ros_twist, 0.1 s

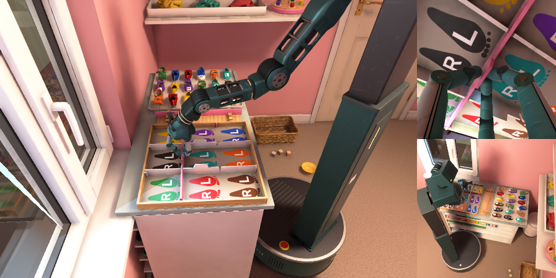R 304 474 54, 2 1 -100, -61 -79 -2, 9, tips 0 -17 152, 9 5 151, -9 5 150. Base. Camera -331 888 758, 58 -50 -65, -65 -76 -1

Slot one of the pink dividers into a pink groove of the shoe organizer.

twist: {linear: {x: 0.000, y: 0.000, z: 0.000}, angular: {x: 0.00, y: 0.00, z: 0.00}}
gripper: {position: 0.011}
thumb: {thumb_x: 0.000, thumb_y: 0.027, thumb_z: 0.001}
index: {index_x: 0.012, index_y: 0.003, index_z: 0.001}
middle: {middle_x: -0.002, middle_y: 0.003, middle_z: 0.010}
cmd_vel: {linear: {x: 0.000, y: 0.000}, angular: {z: 0.00}}
